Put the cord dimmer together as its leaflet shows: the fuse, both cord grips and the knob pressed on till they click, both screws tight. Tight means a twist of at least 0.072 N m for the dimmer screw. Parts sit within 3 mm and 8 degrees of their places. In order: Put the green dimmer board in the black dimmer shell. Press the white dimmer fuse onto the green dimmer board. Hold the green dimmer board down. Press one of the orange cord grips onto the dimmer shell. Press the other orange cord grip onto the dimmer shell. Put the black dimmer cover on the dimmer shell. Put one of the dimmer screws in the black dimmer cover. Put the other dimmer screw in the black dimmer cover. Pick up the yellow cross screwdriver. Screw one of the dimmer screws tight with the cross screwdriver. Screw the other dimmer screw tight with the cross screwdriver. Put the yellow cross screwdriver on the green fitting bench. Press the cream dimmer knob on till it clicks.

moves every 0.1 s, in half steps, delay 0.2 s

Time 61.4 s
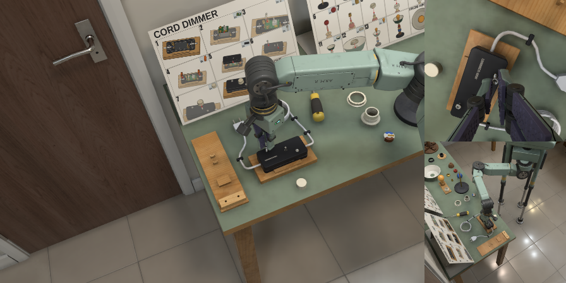C554 R503721405502600499433502574007e592670402

R500512500
R500512500
R500508500
R500506500
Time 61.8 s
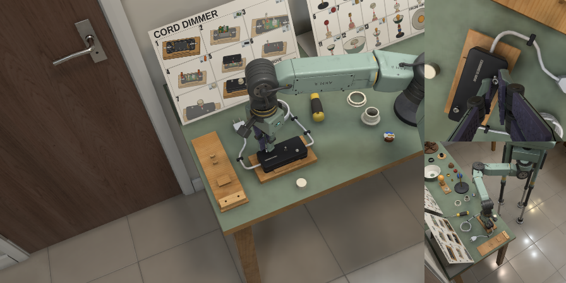C554 R503724405502600499433502574007e592671402

hold
R500502500
R498502501
hold
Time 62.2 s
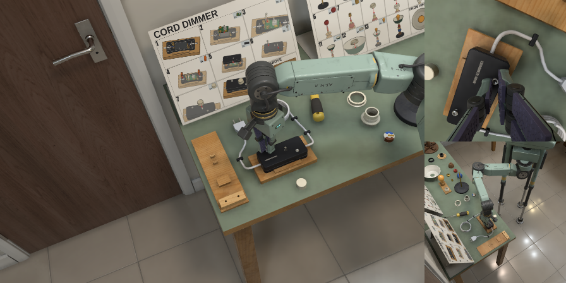C554 R503725404502600499433502574007e592672402

hold
R500502500498526501500
R502502499500558500500
R501502497500584500500
R501502497500602500500
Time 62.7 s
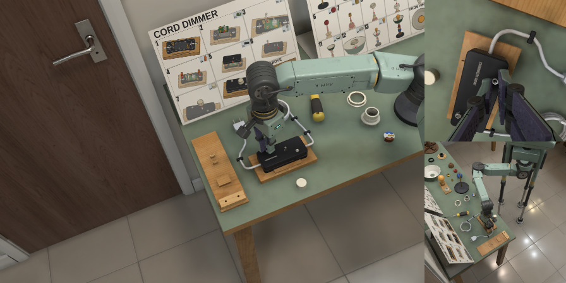C554 R504725404501600498456502590007e593671402

R499502496500608500500e506492498
R499502496500608500500
R498502497500608500500
R497502495500610500500
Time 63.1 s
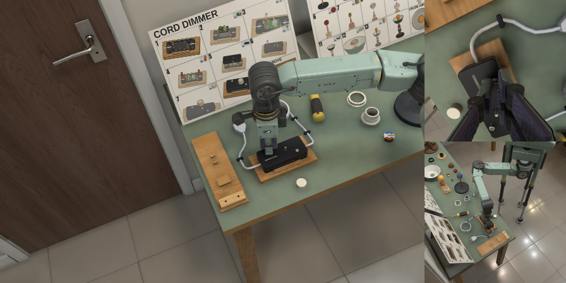C554 R504725403500600498524502597007e594669401

R495502496500610500500
R493502497500610500500e496484498
R494502499500610500500
R494502499500610500500
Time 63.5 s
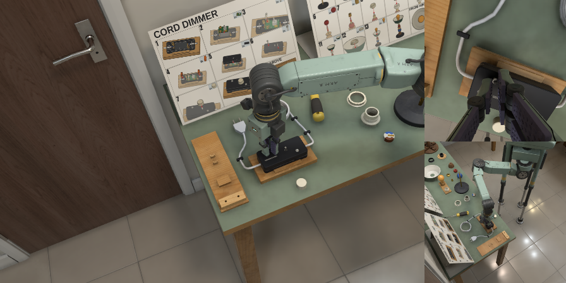C554 R503725402498600499592502539007e595665401

R493502500500612500500
R494502502500608500500
R494502502500594500500e491484497
R495502503500572500500
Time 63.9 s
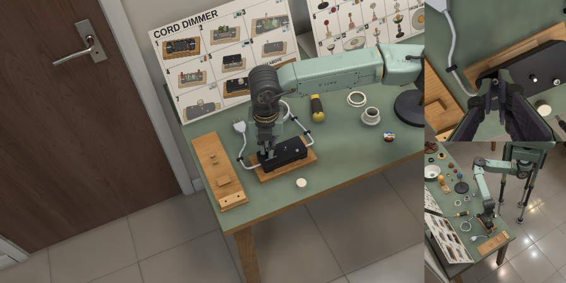C554 R502725402498600501595502469007e594660400

R497502502500542500500
hold
hold
hold
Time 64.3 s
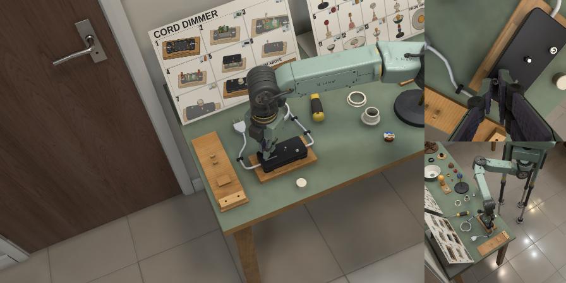C554 R502725402498600501579502439007e593658399

R500500500500500500500
hold
hold
hold
R500500500500500500510
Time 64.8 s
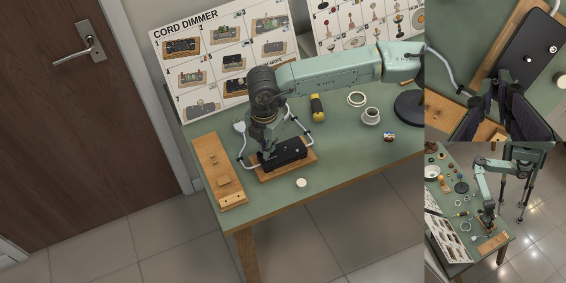C554 R502725402498600501579502439007e593658399

R500500500500500500508
hold
hold
R500492500504498502500
R499470503511498509500
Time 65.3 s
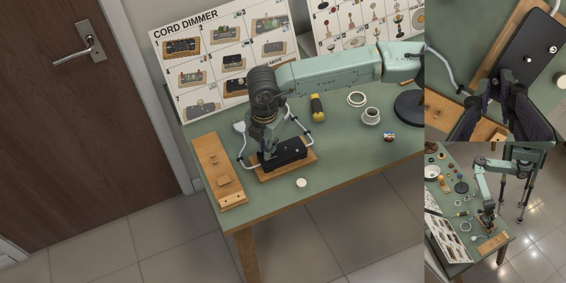C554 R502725402498600501579502439016e593658399

R508454511520496515534
R529456531525488514500
R549468549527478511500
R562486564529472507500
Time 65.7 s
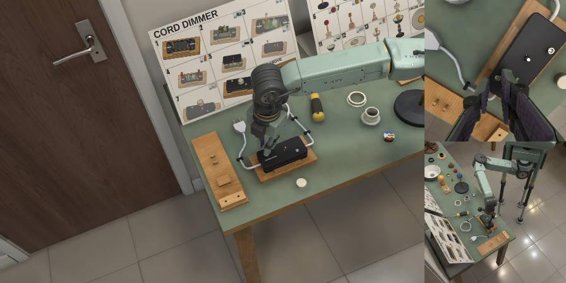C554 R503718404490599512580515442017e601653396

R570498569526470502500
R572502569518468495500
R572502569514470488500
R572502569509472482500
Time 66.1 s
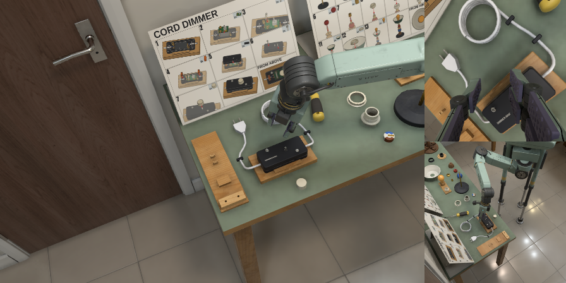C554 R516715418483595527589527464047e619654391

R572502569506472477500
R575502570506472474500
R568508562507474475500
R553520548508480480500
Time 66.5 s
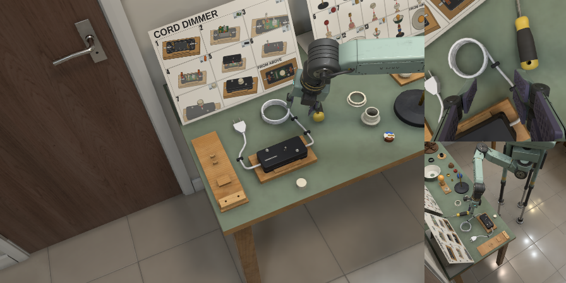C554 R534716436491595531599513489050e625654388

R534532532506488484500
R517536517505494489500
R505528504
R500516500501500497500
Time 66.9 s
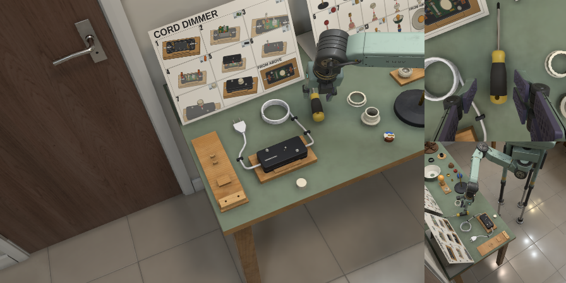C554 R542721443499594534600501500050e626655388

hold
hold
hold
R499512491
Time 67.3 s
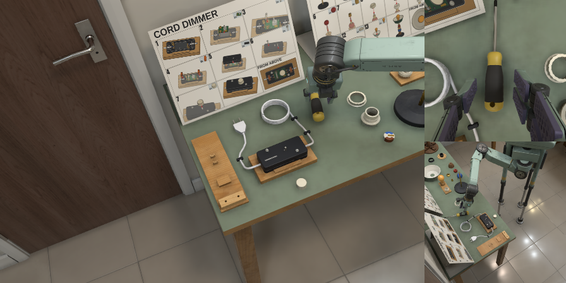C554 R542724444500594534600500500050e626656389

R497528482501502502500
R498536487
R498534494
R499530498
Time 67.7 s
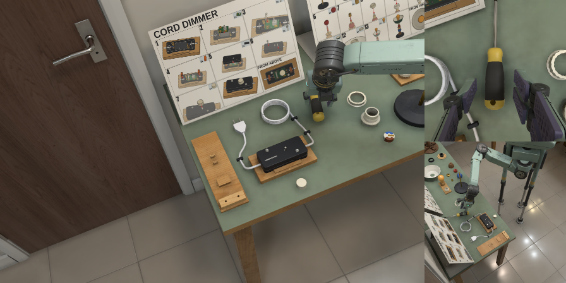C554 R542728441500594535600500500050e626657389

R500526500
R500516500
R500506500
hold
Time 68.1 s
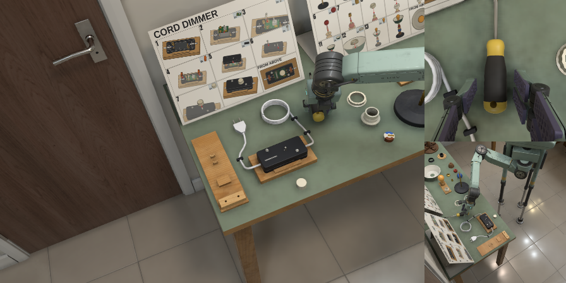C554 R542734441500594535600500499050e626660390

hold
R500500500500500500460
R500500500500500500460
R500500500500500500460
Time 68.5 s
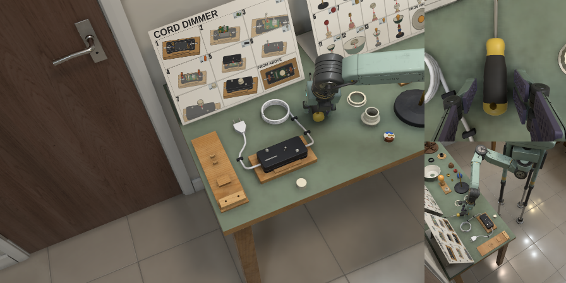C554 R542734441500594535600500499048e626660390

R500500500500500500460
R500500500500500500465
hold
hold
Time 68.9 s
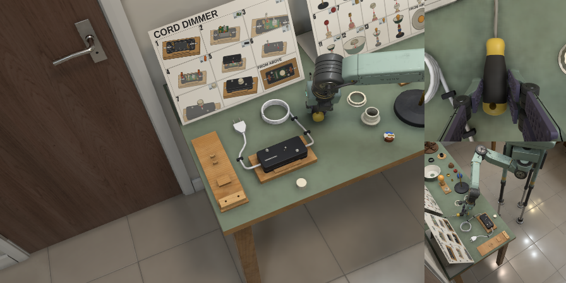C554 R542734441500594535600500499033e626660390

hold
hold
hold
R500474500
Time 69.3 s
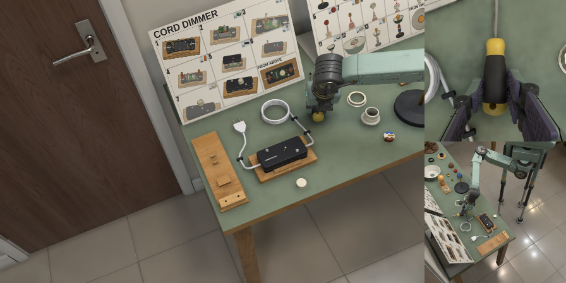C554 R542734441500594535600500499032e626660390

R500446500
R502424499
R500420493497500499500
R494426470491496497500e499474491
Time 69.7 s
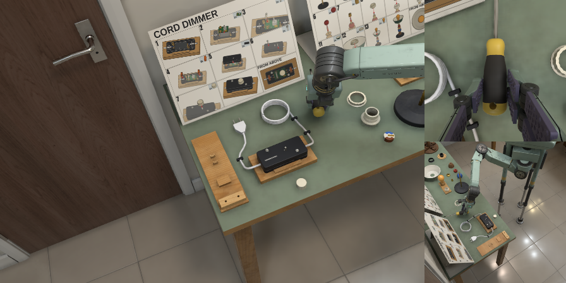C554 R542722441500594535600501500032e626655388

R489438442484492494500e497500502
R485454418480490492500e495506506
R483462402475488493500
R482466398473488492500
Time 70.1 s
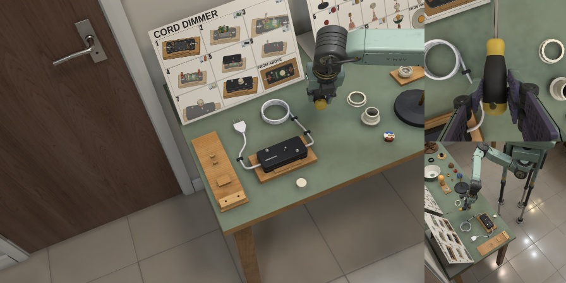C554 R540710430501597525600498504032e626653388

R481464396473486492500
R480466397472486495500
R481466399472486495500
R481464396471486496500
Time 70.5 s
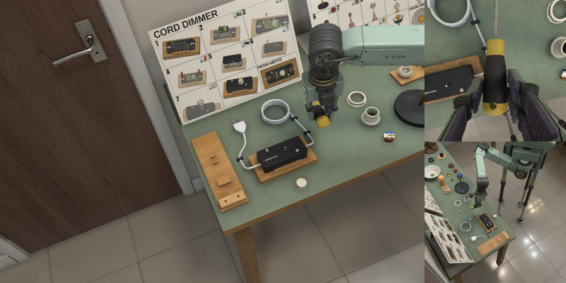C554 R537703408505600507599494515032e623649388

R482466398472488495500
R481466396471488496500
R481466396471486496500
R481466396472486498500
